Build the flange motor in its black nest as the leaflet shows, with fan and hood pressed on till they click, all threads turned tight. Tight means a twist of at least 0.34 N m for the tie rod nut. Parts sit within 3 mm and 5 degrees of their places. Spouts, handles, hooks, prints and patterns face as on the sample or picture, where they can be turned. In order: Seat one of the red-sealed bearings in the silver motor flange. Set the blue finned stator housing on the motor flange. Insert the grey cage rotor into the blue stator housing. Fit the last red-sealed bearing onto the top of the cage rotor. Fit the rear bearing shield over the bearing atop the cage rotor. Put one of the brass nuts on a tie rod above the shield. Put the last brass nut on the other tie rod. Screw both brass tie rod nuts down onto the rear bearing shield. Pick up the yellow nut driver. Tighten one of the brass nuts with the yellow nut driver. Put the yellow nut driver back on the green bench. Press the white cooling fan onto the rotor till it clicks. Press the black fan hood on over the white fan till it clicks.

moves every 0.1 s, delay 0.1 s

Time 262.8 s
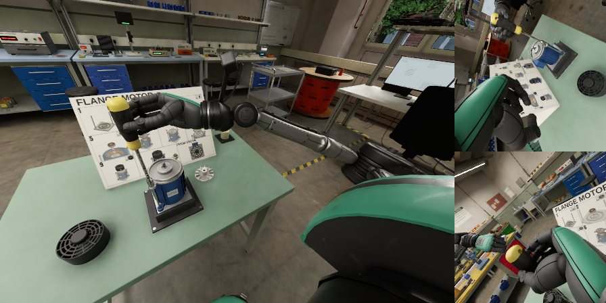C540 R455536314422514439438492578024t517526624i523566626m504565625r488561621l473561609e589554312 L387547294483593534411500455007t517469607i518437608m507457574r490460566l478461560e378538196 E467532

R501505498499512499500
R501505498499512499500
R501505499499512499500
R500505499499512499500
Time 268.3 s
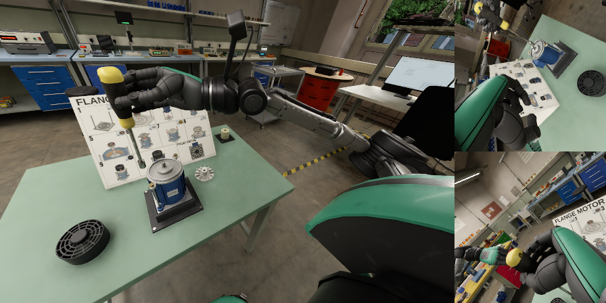C540 R457524315422512439438490578025t513524624i522563625m504565625r488563621l473561609e588551313 L387547293483593534411500455007t517469607i518437608m507457574r490460566l478461560e379538196 E467532

R506502505501482507500t507542481i498479491
R506501504501481507500
R506502504501481506500t507543481i497477491m501487494
R506502504501482506500
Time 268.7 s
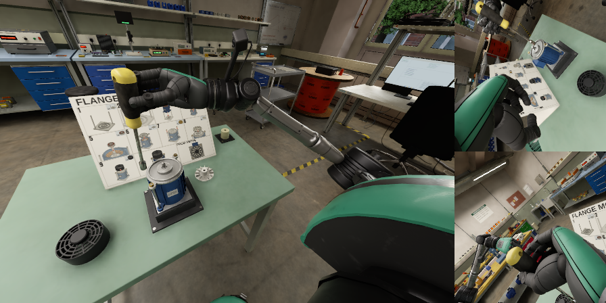C540 R460525316440507421421483559025t515525624i522564625m504565625r488562621l473561609e577566314 L387547293483593534411500455007t517469607i518437608m507457574r490460566l478461560e379538196 E467532

R505503504501483506500
R505502505501482506500
R505502504501482506500t502542481r500498500
R505502504501482506500
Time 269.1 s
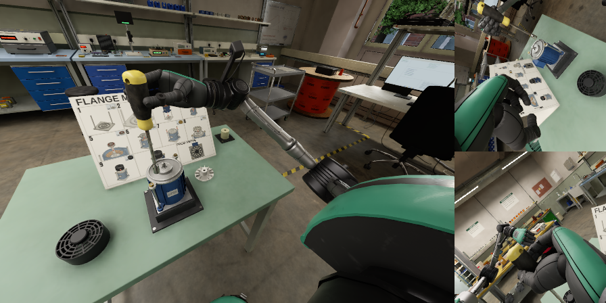C540 R463526318462504408410475536024t518526624i517566625m504564624r488559620l473561609e564573316 L387547293483593534411500455007t517469607i518437608m507457574r490460566l478461560e379538196 E467532

R505502504501482506500
R505502504501482505500
R505503504501483505500t500542481r501498500
R505503503501483506500e465501503
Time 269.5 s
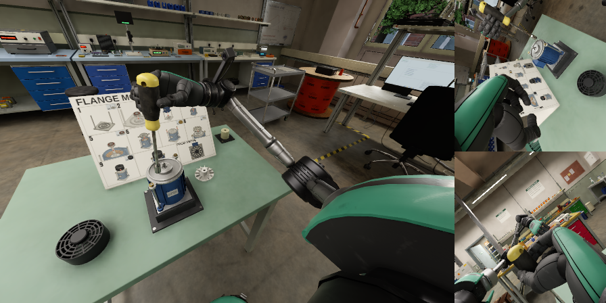C540 R466527319487503401406467512024t518526624i517566625m504564624r488559621l473561609e552573318 L387547293483593534411500455007t517469607i518437608m507457574r490460566l478461560e379538196 E467532

R505502503501482506500e465499502
R504502503501483505500
R504503503501486504500t500542481m500488495r500496499
R504505502501489504500
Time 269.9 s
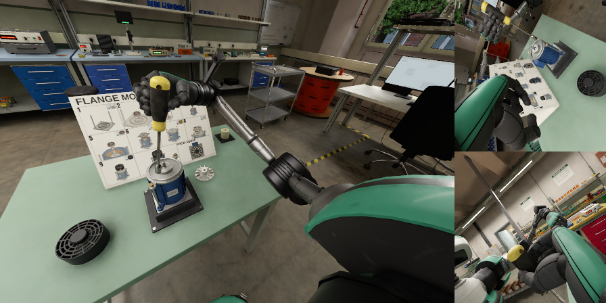C540 R469528321511504401409460488024t517526624i517566625m504564624r488560621l473561609e539572319 L387547293483593534411500455007t517469607i518437608m507457574r490460566l478461560e379538196 E467532

R505509502500493504500
R505513502499497504500
R505515502499499503500
R504513501499500503500t499542481i503474490
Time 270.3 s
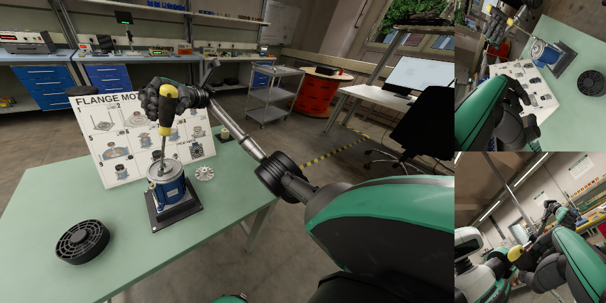C540 R471533322519505402413455481024t517526624i517566625m503564624r487560621l473561609e537573318 L387547293483593534411500455007t517469607i518437608m507457574r490460566l478461560e379538196 E467532

R502508501
hold
Rt500541482i499476491
hold
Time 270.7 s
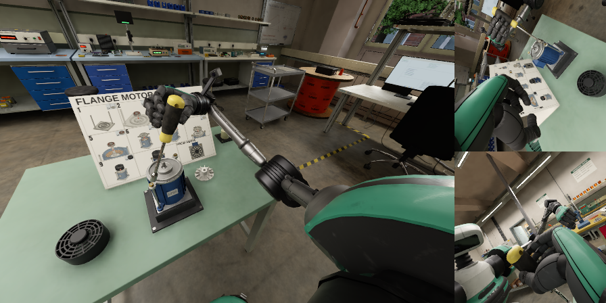C540 R472536322519504402414453481025t515525624i522565626m504564625r488562622l473561609e537574318 L387547293483593534411500455007t517469607i518437608m507457574r490460566l478461560e379538196 E467532

Rt500539483i499478491m501489495
R501502500
R501504500499500501500t500538484i500478492
R501505500
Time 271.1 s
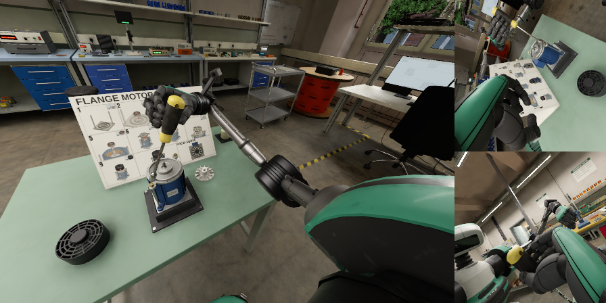C540 R472536322519504402414453481025t514525624i521565625m504564625r488562622l473561609e537574318 L387547293483593534411500455007t517469607i518437608m507457574r490460566l478461560e379538196 E467532

R500504499499499501500t502541483
R500502499
R500500499499500500500
hold
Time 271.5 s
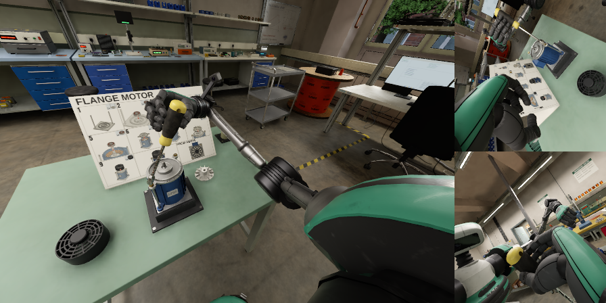C540 R472538322520503402414452481025t514525624i522564626m505564625r488562622l473561609e537576317 L387547293483593534411500455007t517469607i518437608m507457574r490460566l478461560e379538196 E467532

Rt502540483i498479492
hold
R500500500501500499500
hold
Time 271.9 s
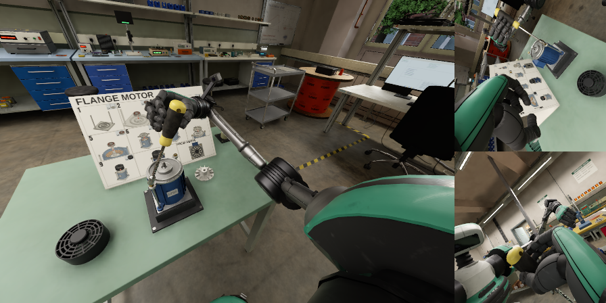C540 R472538322519503402414452482025t514525624i521565625m504564625r488562622l473561609e537576317 L387547293483593534411500455007t517469607i518437608m507457574r490460566l478461560e379538196 E467532

R500499500501500498500t503541482r501493498
hold
hold
R500499500
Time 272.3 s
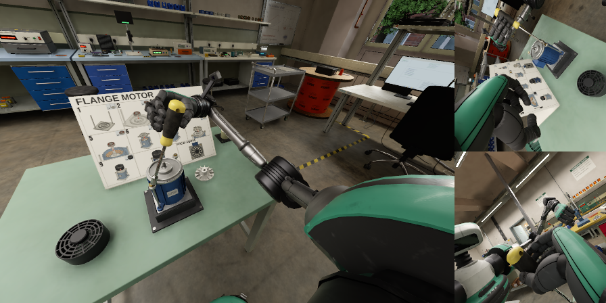C540 R472538322520503402413455481025t514525624i520565625m504564625r488562622l473561609e538575317 L387547293483593534411500455007t517469607i518437608m507457574r490460566l478461560e379538196 E467532

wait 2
R500501500
R500502501499500502500
R500502501
R500501500499500501500
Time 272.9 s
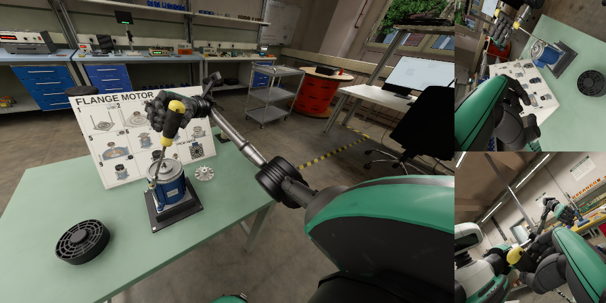C540 R472539323519503402414453481025t514525624i520565625m504564625r488561622l473561609e537575317 L387547293483593534411500455007t517469607i518437608m507457574r490460566l478461560e379538196 E467532

hold
R500500499t504541482i500478492r500493497
R500500499500500501500
R500500499499500502500
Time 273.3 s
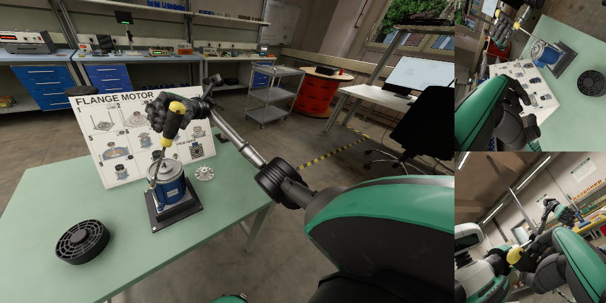C540 R472539323519502402414453482025t515525624i522565626m504564624r488561622l473561609e537576317 L387547293483593534411500455007t517469607i518437608m507457574r490460566l478461560e379538196 E467532

R500500500499500502500
R500500500499500502500
R500500500499500502500
R500500499499500502500i498479492m500490496r501495498
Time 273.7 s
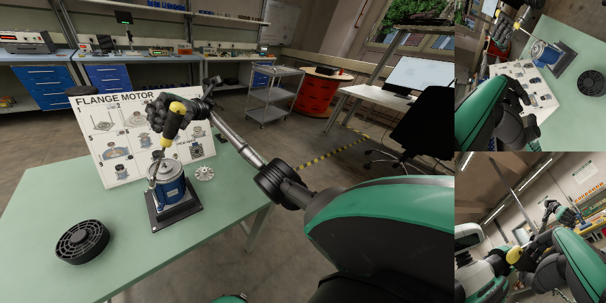C540 R472539323519502402415450482025t516525625i522565626m505564624r487560621l473561609e536576316 L387547293483593534411500455007t517469607i518437608m507457574r490460566l478461560e379538196 E467532

R499499499500500502500
R498498498502501501500
R496497498503499499500
R494497497503497497500
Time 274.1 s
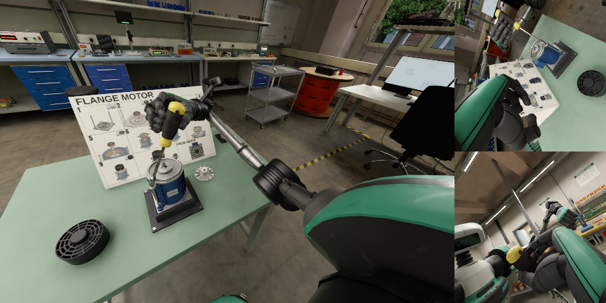C540 R471539322519503402416449482025t516525624i522565626m504564624r488560621l473561609e536576316 L387547293483593534411500455007t517469607i518437608m507457574r490460566l478461560e379538196 E467532

R491496496502496495500
R490496495501497494500
R489496495502499493500
R489496494502503492500
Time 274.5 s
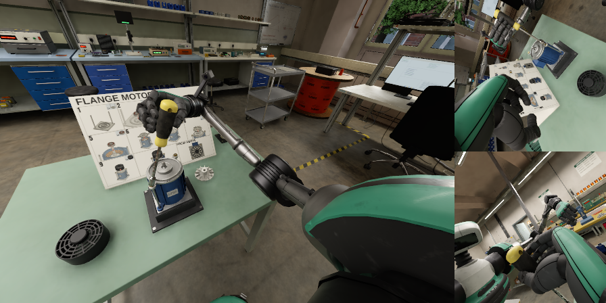C540 R468538321524504403413457477025t516525624i522565626m504564624r488560621l473561609e533573318 L387547293483593534411500455007t517469607i518437608m507457574r490460566l478461560e379538196 E467532

R488496494503506491500
R488496493504507491500
R488496493504505492500
R488497493504503492500
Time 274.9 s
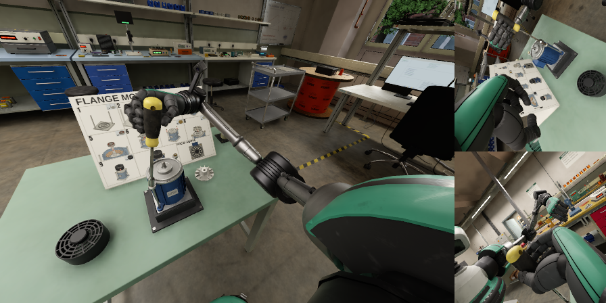C540 R462537318518506402406470481025t516525624i522565626m504564624r488560621l473561609e534572319 L387547293483593534411500455007t517469607i518437608m507457574r490460566l478461560e378538196 E467532

R486498493505497491500
R485498493505493491500e483481506
R487500494504496492500
R492500496503501494500
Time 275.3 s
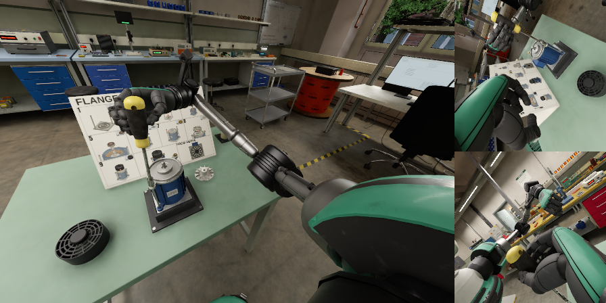C540 R457536316523509403405482476025t516525624i522565626m504564624r488560621l473561609e531567320 L387547293483593534411500455007t517469607i518437608m507457574r490460566l478461560e378538196 E467532

R497500498502503497500
hold
hold
R500499500500500500500
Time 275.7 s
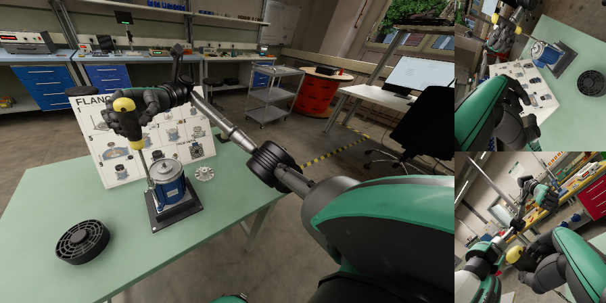C540 R455536315522511403403488477025t516525624i522565626m504564625r488561621l473561609e530566321 L387547293483593534411500455007t517469607i518437608m507457574r490460566l478461560e378538196 E467532

R500499500500501500500
R501500500501506498500
R503500500502513497500
R504500500501517497500
